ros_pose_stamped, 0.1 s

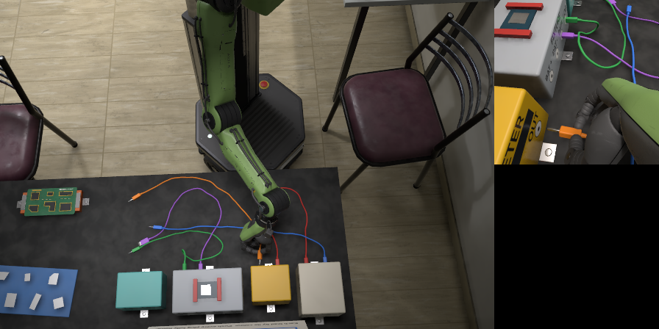R 523 -503 26, 58 -16 -80, -73 -52 -43, 1, tips 18 34 106, 20 55 108, 7 45 63, -10 43 55. Base. Camera 711 -725 1471, -27 26 -93, 73 68 -2
pose: {position: {x: 0.5232, y: -0.5033, z: 0.0261}, orientation: {x: -0.817, y: 0.481, z: -0.306, w: 0.084}}
gripper: {position: 0.0006}
thumb: {thumb_x: 0.0181, thumb_y: 0.0345, thumb_z: 0.1061}
index: {index_x: 0.0203, index_y: 0.0552, index_z: 0.1078}
middle: {middle_x: 0.0067, middle_y: 0.0449, middle_z: 0.0626}
ring: {ring_x: -0.0101, ring_y: 0.0429, ring_z: 0.0552}
base: {forward: 0.0000, left: 0.0000, turn_left: 0.000}

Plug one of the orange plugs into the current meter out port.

pose: {position: {x: 0.5258, y: -0.5082, z: 0.0259}, orientation: {x: -0.817, y: 0.482, z: -0.305, w: 0.085}}
gripper: {position: 0.0005}
thumb: {thumb_x: 0.0189, thumb_y: 0.0443, thumb_z: 0.1013}
index: {index_x: 0.0208, index_y: 0.0455, index_z: 0.1014}
middle: {middle_x: 0.0067, middle_y: 0.0447, middle_z: 0.0624}
ring: {ring_x: -0.0101, ring_y: 0.0425, ring_z: 0.0553}
